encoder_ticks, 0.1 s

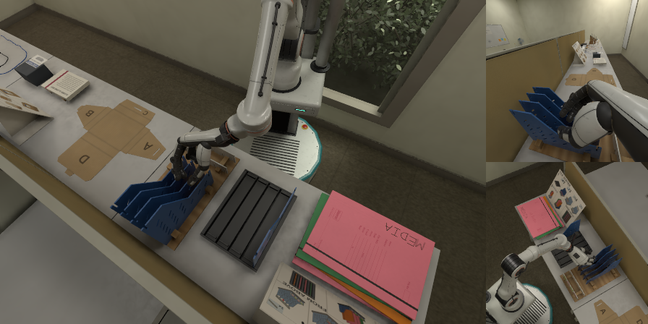R joints 2 15 115 -88 60 155, 664 -201 223, 63 -22 -75, -32 -95 1, 19, tips 21 46 176, 34 87 178, 9 87 178, -14 57 94, -30 55 84. Torso joints 464. Base. Camera 929 84 874, -47 -17 -86, -25 97 -5
2067,2219,3352,1052,2726,3807,19,21,46,176,34,87,178,9,87,178,-14,57,94,-30,55,84,464,0,0,2048

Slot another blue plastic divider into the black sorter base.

2139,2228,3345,1033,2667,3807,19,21,47,176,34,87,178,9,87,178,-14,57,94,-30,56,84,464,0,0,2048
